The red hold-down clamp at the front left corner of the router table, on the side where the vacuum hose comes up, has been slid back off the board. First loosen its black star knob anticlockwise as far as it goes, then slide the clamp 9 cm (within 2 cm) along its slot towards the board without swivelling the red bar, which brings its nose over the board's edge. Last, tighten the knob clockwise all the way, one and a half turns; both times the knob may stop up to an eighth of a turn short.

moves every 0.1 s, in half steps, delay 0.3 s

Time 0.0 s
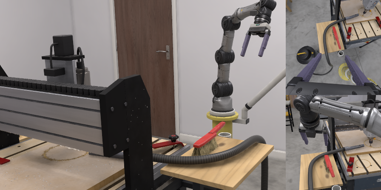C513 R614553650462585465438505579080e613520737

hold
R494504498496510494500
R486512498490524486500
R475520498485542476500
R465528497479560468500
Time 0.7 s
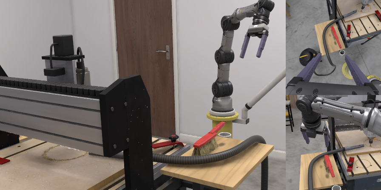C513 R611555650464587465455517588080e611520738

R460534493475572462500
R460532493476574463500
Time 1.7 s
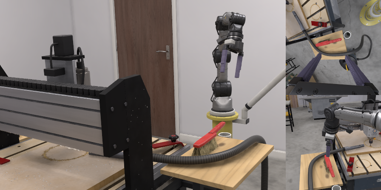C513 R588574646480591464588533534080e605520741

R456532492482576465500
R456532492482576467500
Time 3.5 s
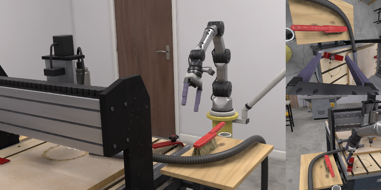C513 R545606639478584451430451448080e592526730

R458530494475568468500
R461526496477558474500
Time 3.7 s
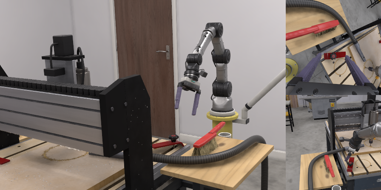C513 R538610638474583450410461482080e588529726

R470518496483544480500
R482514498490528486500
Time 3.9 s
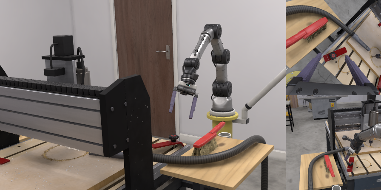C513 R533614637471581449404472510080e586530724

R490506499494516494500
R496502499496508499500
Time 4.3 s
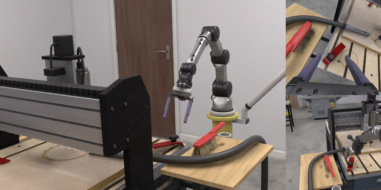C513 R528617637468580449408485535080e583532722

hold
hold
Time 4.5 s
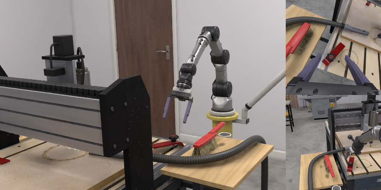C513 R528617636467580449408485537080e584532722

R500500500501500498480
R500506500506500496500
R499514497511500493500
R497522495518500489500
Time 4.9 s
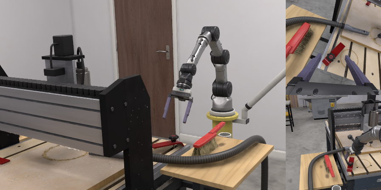C513 R528617636467580449408486537080e583532722

R497526495524500485500
R497528497527500482500
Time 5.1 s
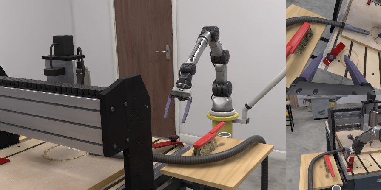C513 R528618636469582452408486536060e582533720

R499530497527502482500
R499530497527502483500
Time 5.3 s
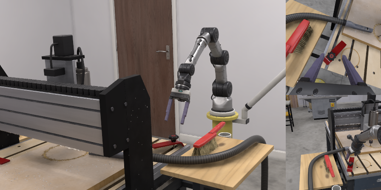C513 R528621636473587458407488535060e580535716

R499530496527500483500
R497530495525500483500
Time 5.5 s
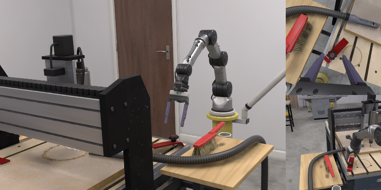C513 R528624635479592468407491534060e576538711

R499530497525502483500
R498532499525502483500
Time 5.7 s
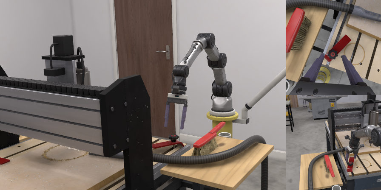C513 R528627635485596477406494534060e573543706

R500532500521500486500
R500528500513500492500
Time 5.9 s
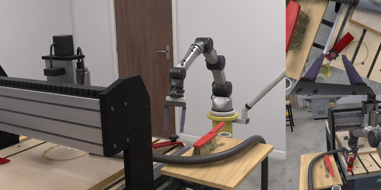C513 R527630635492599487406497534060e569548700

R499520497
hold
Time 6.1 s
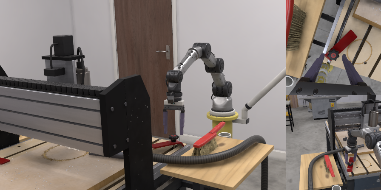C513 R527633635497600494406499534060e568551698

R500504500
hold
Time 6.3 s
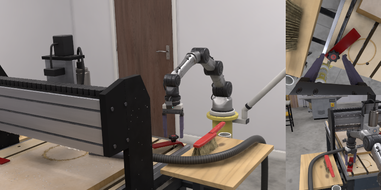C513 R527636635500600500406500534060e566556694

R500500500500500500460
R500498500500500500460
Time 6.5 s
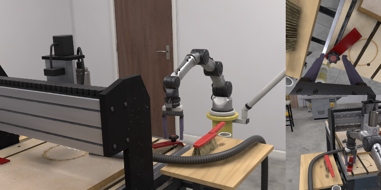C513 R527637634500600500406500534060e565557694

R500500500500500500460
R500500500500500500490
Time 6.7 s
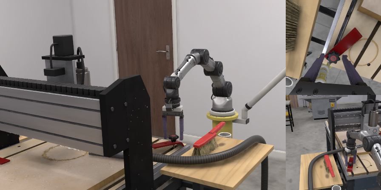C513 R527637635500600500406500534060e565557694

R500500500500500500490
R500500500500500500490
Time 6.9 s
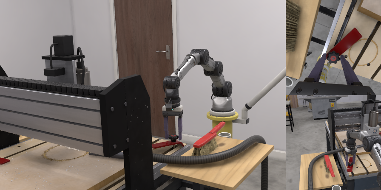C513 R527637634500600500406500534045e565557694

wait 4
R500500500500468500500
R500500500500434500500
R500500500500412500500
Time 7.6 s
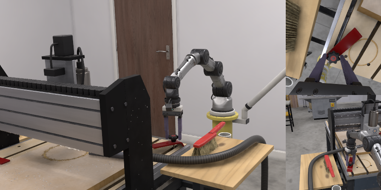C513 R527637634500600500406500534045e565557694

R500500500500400500500
R500500500500394500500
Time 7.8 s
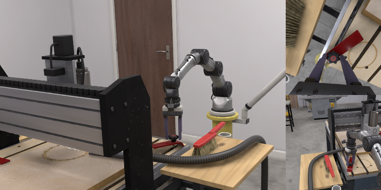C513 R527637634500600500401500511045e565557694

R500500500500392500500
R500500500500394500500
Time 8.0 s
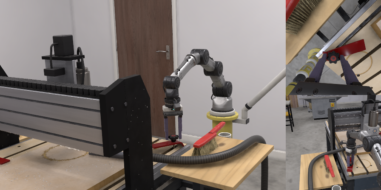C513 R527637635500600500404500473045e565557694

R500500500500394500500
R500500500500392500500
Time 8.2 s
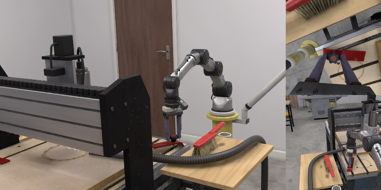C513 R527637635500600500422500437045e565557694

R500500500499392502500
R500500500499394502500
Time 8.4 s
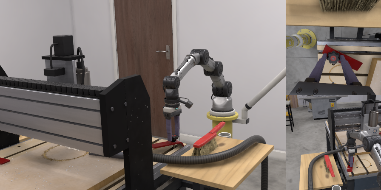C513 R527637634501600500453500412045e565557694

R500500500498394499500
R500500500498394499500
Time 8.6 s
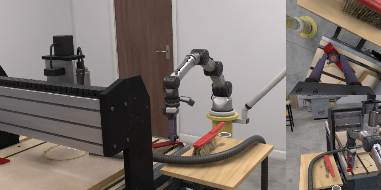C513 R527637635500600500492500400045e565557694

R500500500498394499500
R500500500498394499500
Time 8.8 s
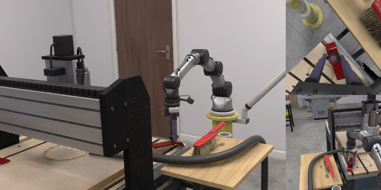C513 R527637635500600500532500405045e565557694

R500500500498392499500
R500500500498392499500
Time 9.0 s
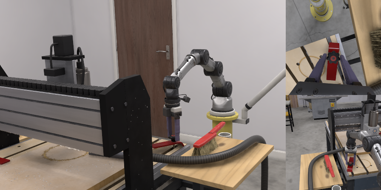C513 R527637635500600500566500425045e565557694

R500500500498394499500
R500500500498394499500
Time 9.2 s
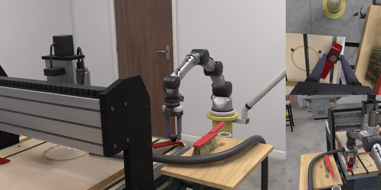C513 R527637635500600500591500458045e565557694

R500500500500394500500
R500500500500394500500
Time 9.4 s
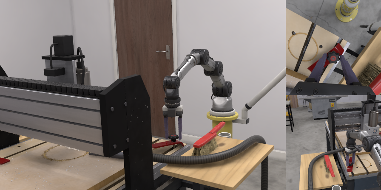C513 R527637635500600500600500497045e565557694

R500500500500392500500
R500500500500392500500
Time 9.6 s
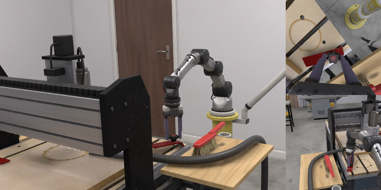C513 R527637635500600500593500536045e565557694

R500500500500394500500
R500500500500394500500
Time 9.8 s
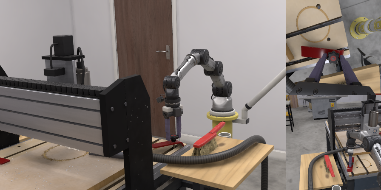C513 R527637635500600500571500570045e565557694

R500500500500392500500
R498500499500392500500
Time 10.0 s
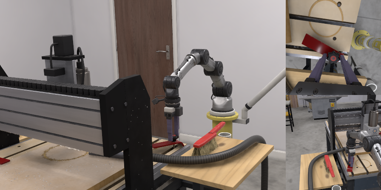C513 R527637635500600500538500593045e565557694

R498500499500396500500
R500500500500406500500
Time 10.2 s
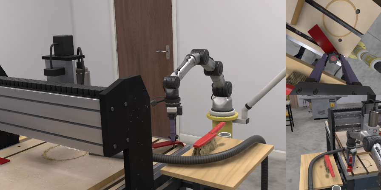C513 R527637635500600500498500600045e565557694

R500500500500424500510
R500500500498456499500
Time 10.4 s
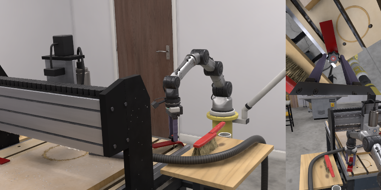C513 R527637634500600500459500591045e565557694

R500500500498484499500
hold
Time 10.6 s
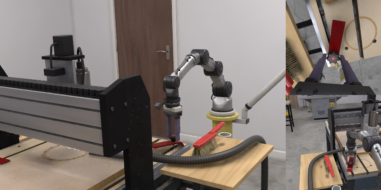C513 R527637635500600500434500575052e565557694

R500500500500506500500
R500500500500528500500
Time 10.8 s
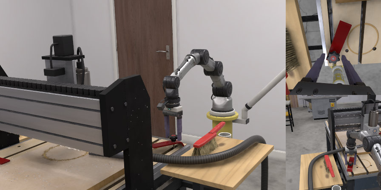C513 R527637635501600500429501570055e565557694

R500500500500554500500
R500500500502574501500
